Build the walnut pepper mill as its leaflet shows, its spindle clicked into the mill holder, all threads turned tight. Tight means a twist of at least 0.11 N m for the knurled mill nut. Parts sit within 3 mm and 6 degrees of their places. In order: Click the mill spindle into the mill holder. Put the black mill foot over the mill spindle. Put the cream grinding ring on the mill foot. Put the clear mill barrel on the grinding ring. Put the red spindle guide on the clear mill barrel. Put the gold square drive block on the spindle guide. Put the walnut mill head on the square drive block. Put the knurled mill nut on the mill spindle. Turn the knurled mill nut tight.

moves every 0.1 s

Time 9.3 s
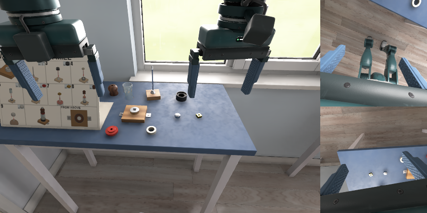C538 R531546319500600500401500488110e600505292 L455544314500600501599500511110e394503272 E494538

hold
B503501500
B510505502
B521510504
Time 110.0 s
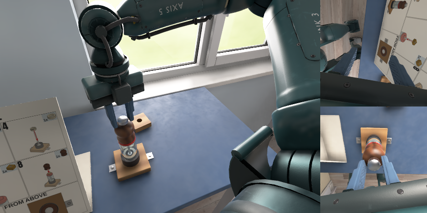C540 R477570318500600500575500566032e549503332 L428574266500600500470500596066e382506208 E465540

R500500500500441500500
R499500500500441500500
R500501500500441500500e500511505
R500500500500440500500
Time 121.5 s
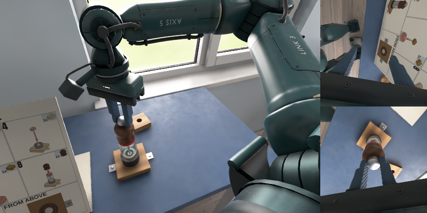C540 R477570318501600500411501546025e549515337 L428574266500600500470500596066e382505208 E465540

R499500499500545501500
R498500500500530501500
R498500500500522500500
R498500500500519500500e501494498
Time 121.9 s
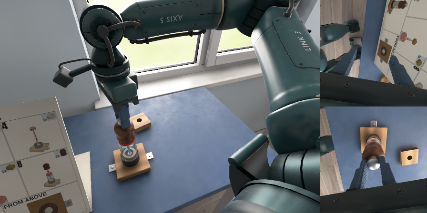C540 R477570318500600500446500584024e549512337 L428574266500600500470500596066e381505208 E465540

R498500500500519501500
R499500500500521501500
R499500500500535501500
R498500500500550500500e500489495
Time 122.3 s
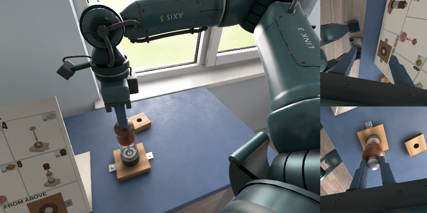C540 R477570318500600500480500598024e549510336 L428574266500600500470500596066e382505208 E465540

R498500500500557500500
R499500501500559501500
R499500501501560501500e500486493
R499500501501558500500
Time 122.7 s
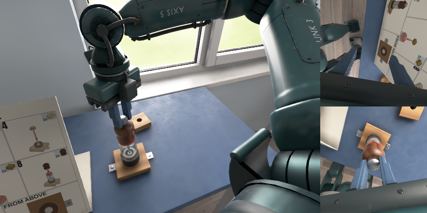C540 R477570318500600500562500579024e549505333 L428574266500600500470500596066e382505208 E465540

R499500501500545500500
R499500501500529500500
R499500501500522500500
R499500501500520500500e499493496
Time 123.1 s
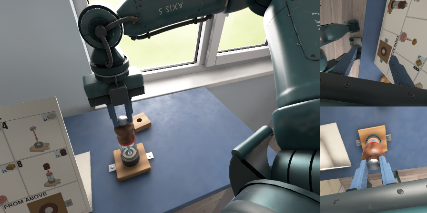C540 R477570318500600500593500538024e549502331 L428574266500600500470500596066e382505208 E465540

R499500501501520500500
R499501501501521500500
R499501501500534500500
R500501501500549500500
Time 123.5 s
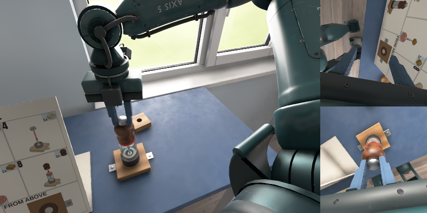C540 R477570318500600500600500501024e548499330 L428574266500600500470500596066e382505208 E465540

R500501501500558500500e498483488
R500501501500559500500
R500501501501560500500
R500501501501557500500
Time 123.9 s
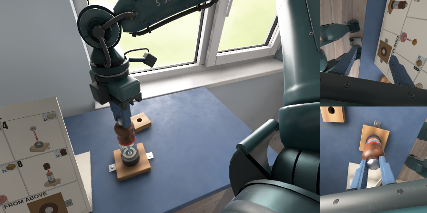C540 R477570318500600500565500424024e547492324 L428574266500600500470500596066e382505208 E465540

R500501501500537500500
R500501501500515500500
hold
hold
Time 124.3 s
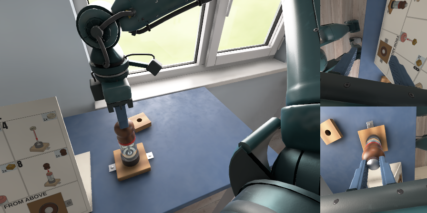C540 R477570318500600500536500407024e546489322 L428574266500600500470500596066e382505208 E465540

R500501501500499500510
R500501501500499500508
R500500500
hold
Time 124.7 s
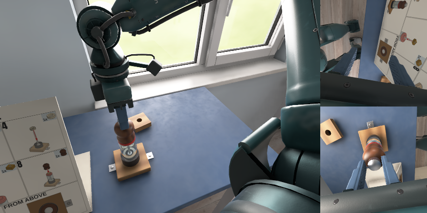C540 R477570318500600500537500407032e546489322 L428574266500600500470500596066e382505208 E465540

R500499499500497500500
R500500500500479500500
R500500500500457500500
R500500500500444500500
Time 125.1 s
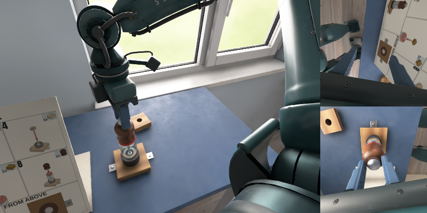C540 R477570318500600500564500423032e547492325 L428574266500600500470500596066e382505208 E465540

R500500500500442500500e503514511
R500500500500441500500
R500500500500441500500
R500501500500442500500
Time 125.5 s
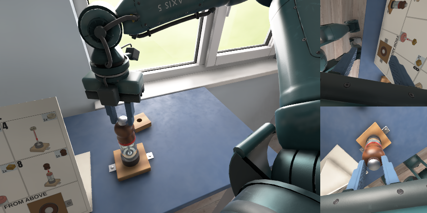C540 R477570318500600500600500499032e549499330 L428574266500600500470500596066e382505208 E465540

R499500500500442500500
R499500500500442500500e501511507
R500500500500442500500
R500500500500441500500
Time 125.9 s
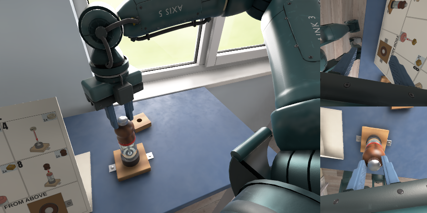C540 R477570318500600500566500575032e549505333 L428574266500600500470500596066e382506208 E465540

R500500500500442500500
R500500500500442500500e501511505
R500500500500441500500
R500500500500442500500
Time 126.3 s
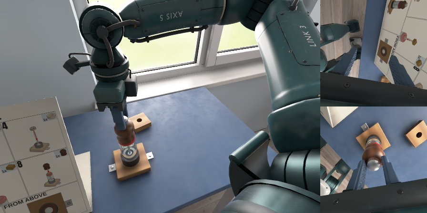C540 R477570318500600500486500599032e549510336 L428574266500600500470500596066e382505208 E465540

R500500500500442500500e500509504
R500500500500442500500
R500500500500442500500
R500500500500441500500
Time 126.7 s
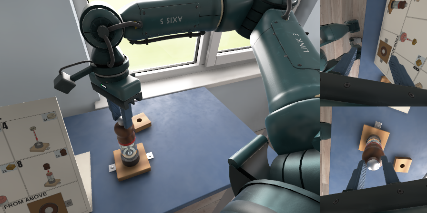C540 R477570318500600500416500555032e549515338 L428574266500600500470500596066e382505208 E465540

R500500500501441500500e499508503
R500500500501442500500
R500500500500442500500
R500501500500442499500e498507502
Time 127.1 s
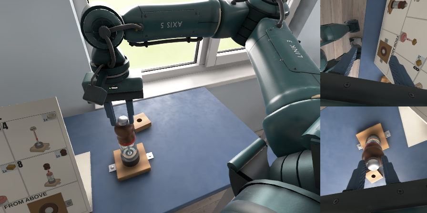C540 R477570318500600500404500472032e549519339 L428574266500600500470500596066e382505208 E465540

R499501500500442500500
R500500500500441500500
R500500500500445500483
R500500500501463500500
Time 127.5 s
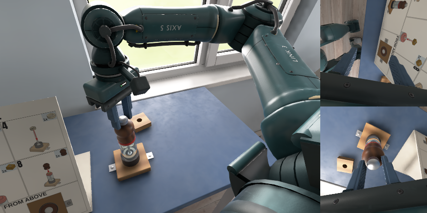C540 R477570318499600500457499410031e548523340 L428574266500600500470500596066e382505208 E465540

hold
hold
R500500500500503500500
R500500500500521500500e500493498
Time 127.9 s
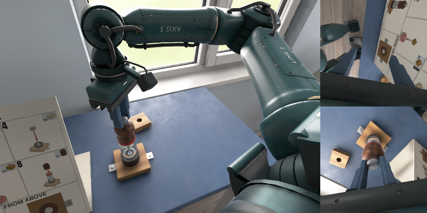C540 R477570318499600500468500405025e548523340 L428574266500600500470500596066e382505208 E465540

R500500500500542500500
R500500500500553500500
R500500500499556500500e501490497
R500500500499556500500
